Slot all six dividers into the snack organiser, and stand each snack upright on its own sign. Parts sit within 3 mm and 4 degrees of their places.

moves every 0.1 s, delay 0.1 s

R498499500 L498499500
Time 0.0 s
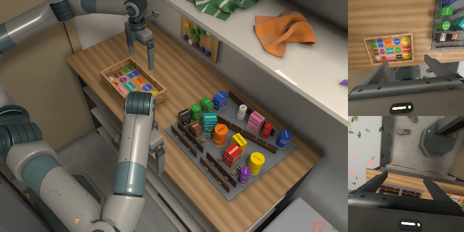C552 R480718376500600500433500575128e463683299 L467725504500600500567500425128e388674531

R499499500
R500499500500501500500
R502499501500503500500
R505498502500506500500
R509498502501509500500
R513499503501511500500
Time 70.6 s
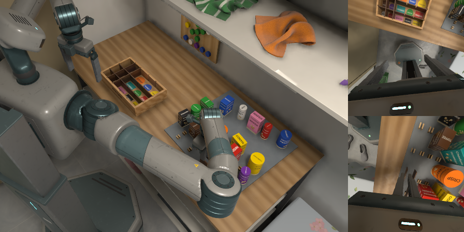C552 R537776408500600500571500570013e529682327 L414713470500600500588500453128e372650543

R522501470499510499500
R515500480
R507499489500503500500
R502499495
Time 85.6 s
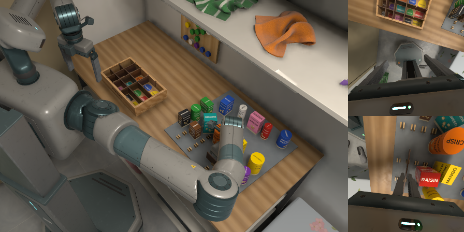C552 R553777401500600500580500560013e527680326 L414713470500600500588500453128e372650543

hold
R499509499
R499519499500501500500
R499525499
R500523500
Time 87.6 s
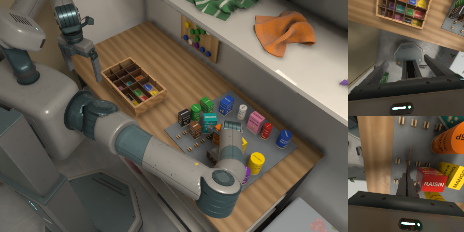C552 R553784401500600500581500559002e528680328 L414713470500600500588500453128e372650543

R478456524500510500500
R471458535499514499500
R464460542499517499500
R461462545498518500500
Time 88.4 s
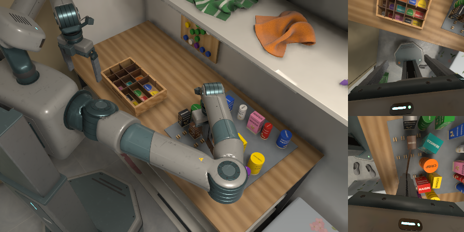C552 R535758424501600498595500531002e538686341 L414713470500600500588500453128e372650543

R453494554498522500500
R452496554498522500500e523520584
R452498554499522500500e517519584
R452499554499522500500e511518585
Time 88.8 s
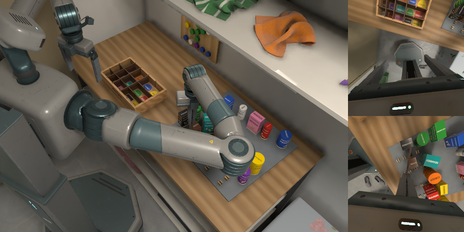C552 R520756442500600495600500506002e548694366 L414713470500600500588500453128e372650543

R452501553499523500500e505517585
R452503553499523500500
R452503554499523500500
R452503554499522501500
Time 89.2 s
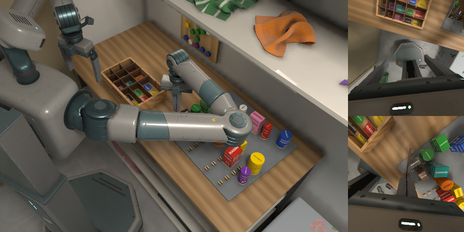C552 R504756461499600494598500480002e551699395 L414713470500600500588500453128e373650543

R452503554499522501500
R452503554499522501500
R452503554499522500500e476509571
R452503554500522500500e472506568
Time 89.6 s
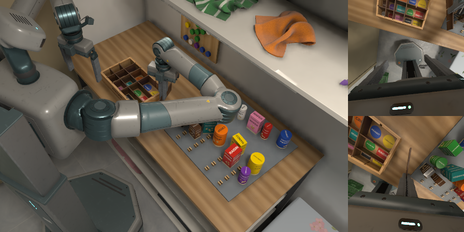C552 R491758477497600492591500459002e546704422 L414713470500600500588500453128e373650543

R452504553500522500500e470505563
R453504552500522501500
R457506547500520501500
R463509540500517501500
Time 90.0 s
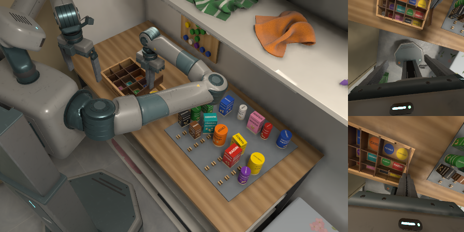C552 R475759496494600492578499437002e537706444 L414713470500600500588500453128e373650543

R473514529500512501500
R483517519501507501500
R491513509501504500500
hold
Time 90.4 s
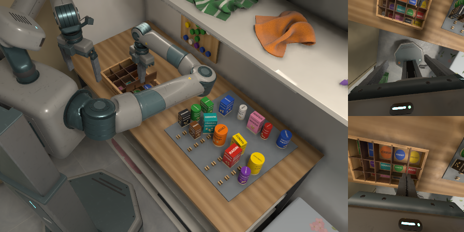C552 R463764510492599492564500423002e529709456 L413713470500600500588500453128e373650543

hold
hold
hold
hold
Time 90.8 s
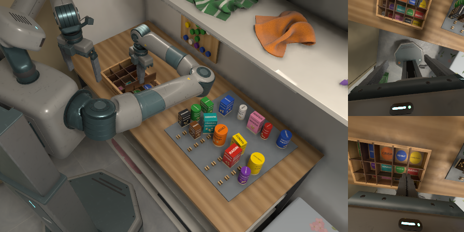C552 R463765511492599493563500422002e528710456 L413713470500600500588500453128e373650543

hold
R500499499
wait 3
R498503499
R498506499
R498509499
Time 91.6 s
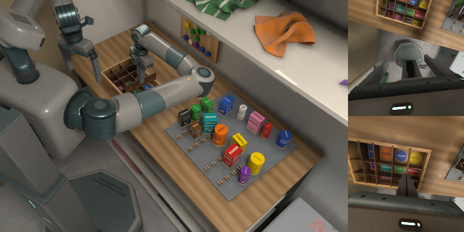C552 R463766511492599493563500422002e528710456 L414713470500600500588500453128e373650543

R499509499
R499509499
R499509499
R499508500
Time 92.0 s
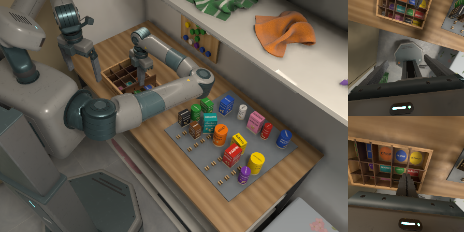C552 R463769510492599493563500422002e528712456 L414713470500600500588500453128e373650543

R500506500
R501504501
R502503501501499499500
R501503501503499497500
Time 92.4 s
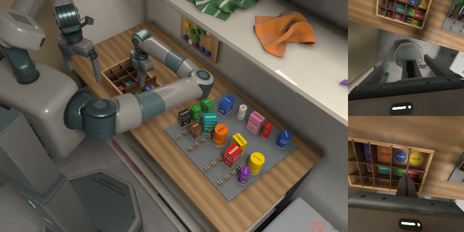C552 R463772511492599493563500422002e528714456 L414713470500600500588500453128e373650543

R500505500505500495500
R499507500506500494500
R499509500505500494500
R498512499503500496500
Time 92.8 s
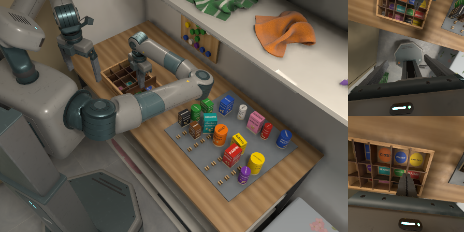C552 R463773511496600497563500422002e527714456 L413713470500600500588500453128e373650543

R498514499
R499516499501500499500
R499516499
R499514499
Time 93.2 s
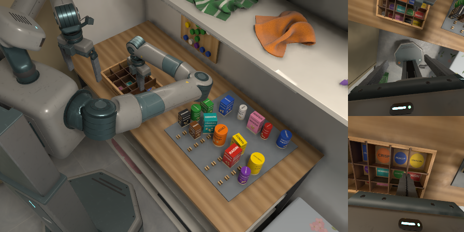C552 R462779511500600500563500422002e527716456 L414713470500600500588500453128e373650543

R499513499
R499511499
R499509499
hold
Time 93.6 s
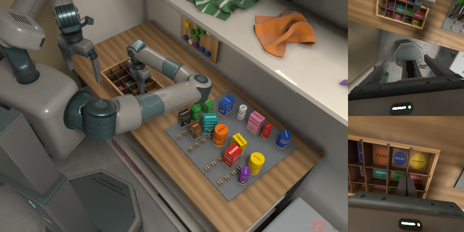C552 R462783510500600500563500422002e526719455 L414713470500600500588500453128e373650543

hold
hold
R499500499500500500511
hold
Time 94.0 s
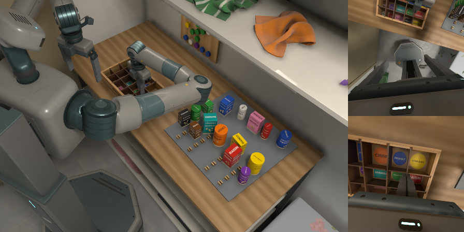C552 R462784510500600500563500422002e526720455 L414713470500600500588500453128e373650543

hold
R500499500
R500491500
R500478500
R500466498
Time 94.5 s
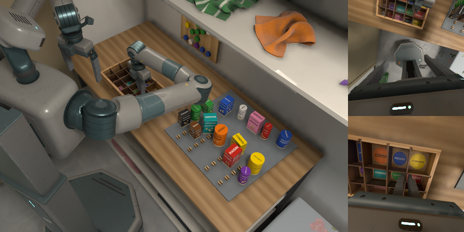C552 R463783510500600500563500422013e526720455 L414713470500600500588500453128e373650543

R502461496
R510466488
R524476478500501499500
R537484466499502500540e530487461
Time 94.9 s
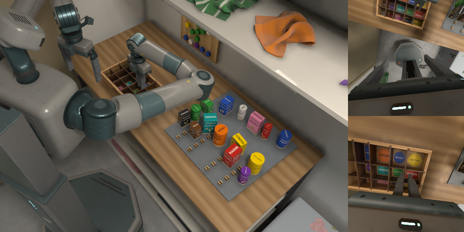C552 R464772508500600500563500422013e528714455 L413713470500600500588500453128e373650543

R545489459499502500540e534487450
R548490455500502500540
R549491454500502500514
R549491454
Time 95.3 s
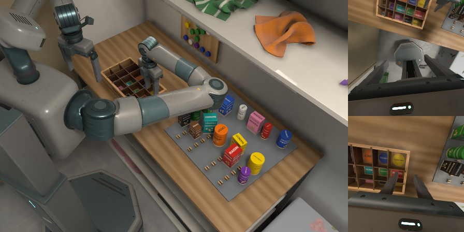C552 R479768495500600501561501421060e538709439 L414713470500600500588500453128e373650543

R549491454499502500500
R550492454
R549493454499502499500
R549494454
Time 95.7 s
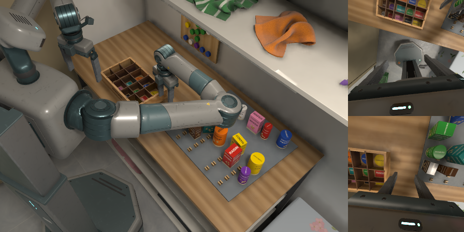C552 R496765479499600500560501420060e547706416 L414713470500600500588500453128e373650543

R549496454500502499500
R549498454500502500500
R549499455500502500500
R545501458499502500500
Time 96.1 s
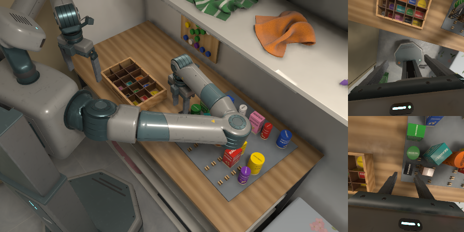C552 R513764464500600501558501418060e550702391 L414713470500600500588500453128e373650543

R540505463
R530510472
R521515481500501499500
R511515489
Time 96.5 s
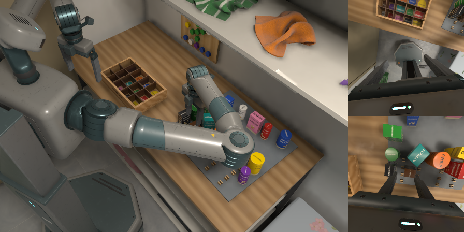C552 R526767452499600500557500418060e549698372 L414713470500600500588500453128e372650543

hold
hold
R499500499
hold
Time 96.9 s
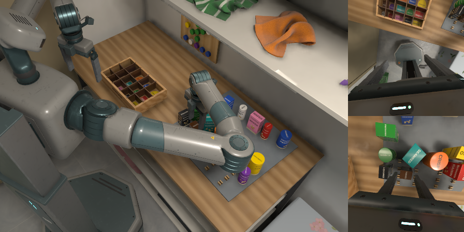C552 R528770450500600500556500417060e548698368 L414713470500600500588500453128e372650543

hold
R498509499500501500500
R498518499
R498525499500501500500e500505505
R498523500e501503503
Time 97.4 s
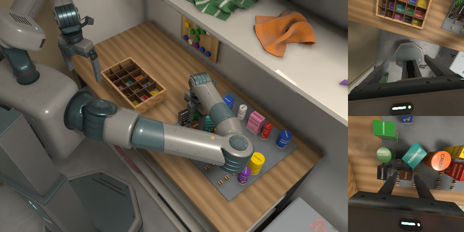C552 R528774450500600500556500417060e548698368 L414713470500600500588500453128e372650543

R499515500
R499507500
hold
hold
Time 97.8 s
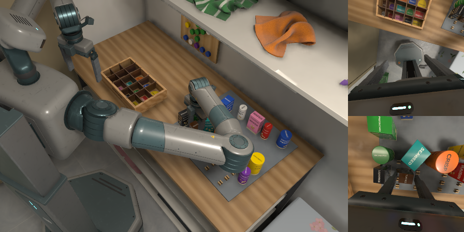C552 R528779450500600500555500417060e548699369 L414713470500600500588500453128e372650543

R498499499500500500482
hold
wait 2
R499496500
R499485500500500500497
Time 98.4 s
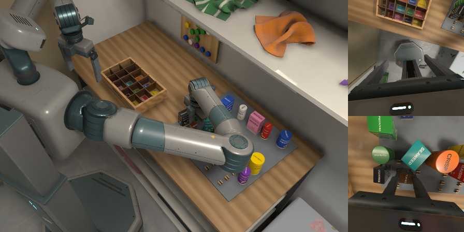C552 R527779450500600500555500417045e548699369 L414713470500600500588500453128e372650543

R499470501
R495454503500498500500
R491444507500496500500
R485439513500494500500
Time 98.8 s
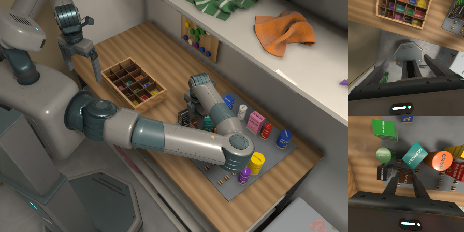C552 R527772450500600500556500417045e548697368 L414713470500600500588500453128e372650543

R480442518500491500500
R474454523500489500500
R468470529499486500500
R461484536499482500500
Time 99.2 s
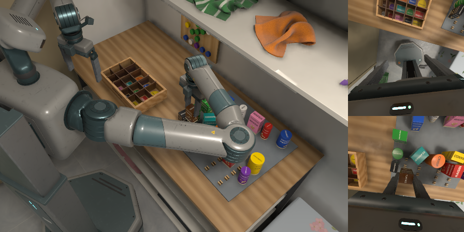C552 R523755455500600500562500421045e550695376 L414713470500600500588500453128e372650543

R455493542500479500500
R451498545500478500500e497506574
R450501546500477500500e493507574
R449503546500477500500e489505574
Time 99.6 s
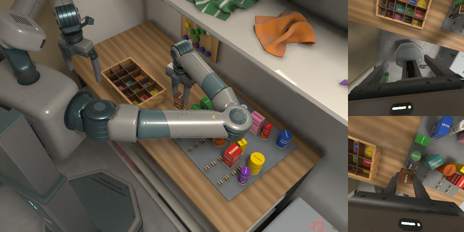C552 R508749469500600500579500438045e551697398 L414713470500600500588500453128e372650543

R449505546501477500500
R449506546501477500500
R450506546501477500500
R450506546500477500500
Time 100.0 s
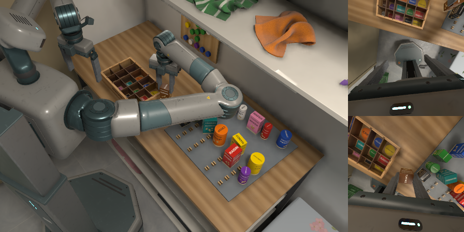C552 R492751485500600500592500461045e547698423 L414713470500600500588500453128e373650543

R450506546500477500500
R450506547501478500500
R450506547501478500500
R449506546501477500500
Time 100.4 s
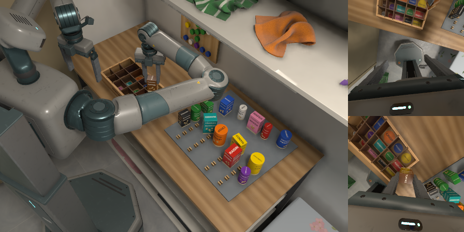C552 R478753499500600499599500484045e537701445 L414713470500600500588500453128e373650543

R449506546501477500500
R450506546501477500500
R450506546501477500500
R451505546501477500500
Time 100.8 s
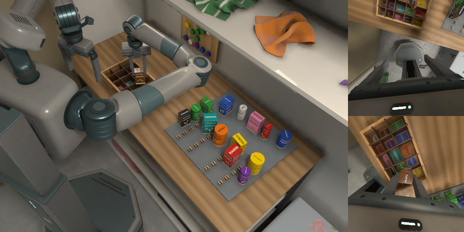C552 R460756517500600499599500514045e523702464 L414713470500600500588500453128e373650543

R450505546501477501500
R451505545501478501500
R452506544501478500500
R457505541501480500500
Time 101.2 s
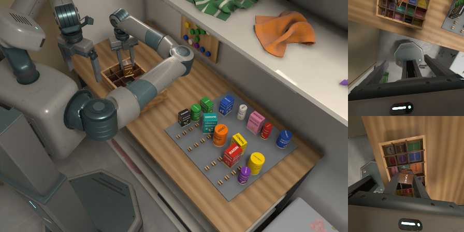C552 R443758533500600499592500540045e507702479 L413713470500600500588500453128e373650543

R463504536501482500500
R471503528501486500500
R478502520501490500500
R487500512501494500500
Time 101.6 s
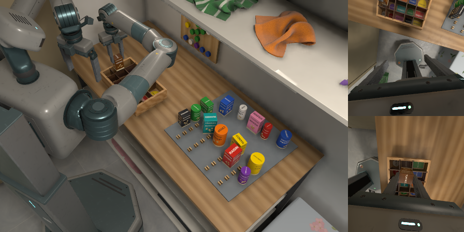C552 R430760546500600499581500559045e491701489 L413713470500600500588500453128e373650543

R494499505
hold
hold
hold
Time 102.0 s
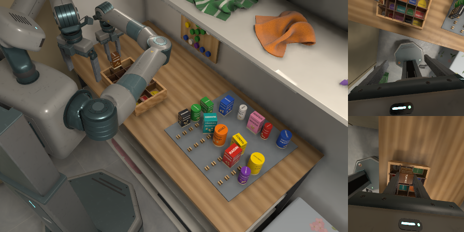C552 R427761550500600500578500563045e487701491 L413713470500600500588500453128e373650543

hold
hold
R501499498
hold
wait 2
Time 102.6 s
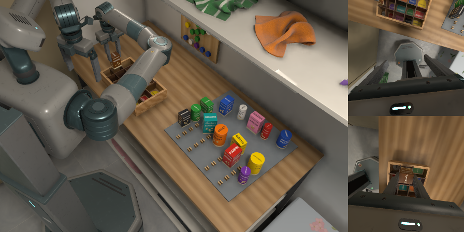C552 R427761549500600500578500563045e487701491 L413713470500600500588500453128e373650543

hold
R500510499
R500522499
R500534499
R500538499
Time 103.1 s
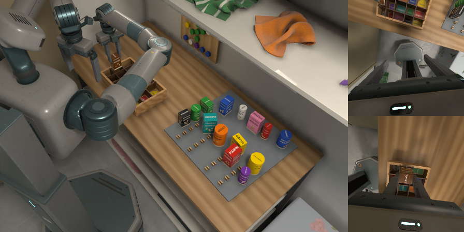C552 R427763549500600500578500563045e487702490 L413713470500600500588500453128e373650543

R500533499
R499524499
R500513498
hold
